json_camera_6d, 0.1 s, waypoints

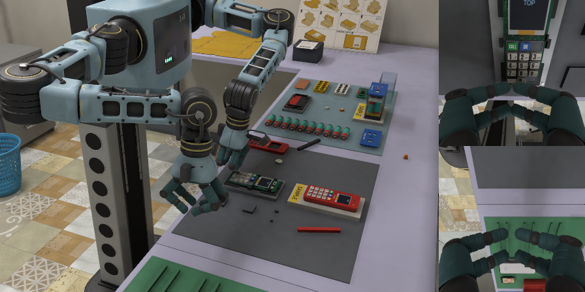R -51 135 937, -6 93 37, 92 19 -34, 7, tips 19 -12 110, 19 12 109, -19 12 109, -19 -12 109. L 31 60 1272, -11 85 51, -38 44 -81, 2, tips 19 9 110, 19 -10 110, -19 -7 109, -19 6 109. Base. Camera 1492, 0 -88 -48
{"right": {"position": [-0.051, 0.135, 0.937], "rotation": [0.383, -0.326, 0.864, 0.922, 0.191, -0.337], "gripper": 0.007, "thumb": [0.019, -0.012, 0.110], "index": [0.019, 0.012, 0.109], "middle": [-0.019, 0.012, 0.109], "ring": [-0.019, -0.012, 0.109]}, "left": {"position": [0.031, 0.060, 1.272], "rotation": [0.917, 0.286, -0.279, -0.384, 0.436, -0.814], "gripper": 0.002, "thumb": [0.019, 0.009, 0.110], "index": [0.019, -0.010, 0.110], "middle": [-0.019, -0.007, 0.109], "ring": [-0.019, 0.006, 0.109]}, "base": [0.000, 0.000, 0.000]}

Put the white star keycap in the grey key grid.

{"right": {"position": [-0.051, 0.135, 0.937], "rotation": [0.375, -0.325, 0.868, 0.926, 0.185, -0.330], "gripper": 0.008, "thumb": [0.019, -0.013, 0.109], "index": [0.019, 0.012, 0.109], "middle": [-0.019, 0.011, 0.108], "ring": [-0.019, -0.012, 0.109]}, "left": {"position": [0.031, 0.064, 1.274], "rotation": [0.917, 0.287, -0.279, -0.384, 0.436, -0.814], "gripper": 0.000, "thumb": [0.019, 0.006, 0.108], "index": [0.019, -0.006, 0.108], "middle": [-0.019, -0.007, 0.108], "ring": [-0.019, 0.006, 0.108]}, "base": [0.000, 0.000, 0.000]}
